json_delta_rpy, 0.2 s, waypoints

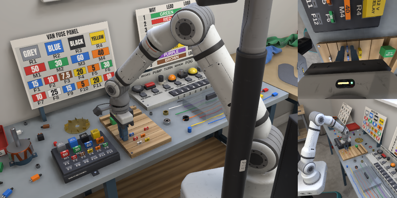R 392 370 34, 0 0 -100, 94 34 -1, 18. Camera -521 417 725, 85 -14 -50, -20 -98 -5

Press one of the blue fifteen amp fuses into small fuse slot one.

{"arm": {"position": {"x": -0.2, "y": -0.2, "z": 0.2}, "rotation": {"roll": -0.2, "pitch": 0.2, "yaw": -0.1}, "grip": 0.00}}
